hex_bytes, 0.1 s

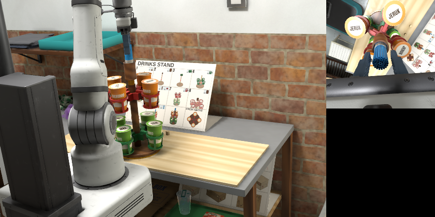R -154 301 1583, 1 100 0, 1 0 100, 41. Camera 714, -3 32 95, 100 8 0

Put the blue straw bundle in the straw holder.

8058007BC800800800A12
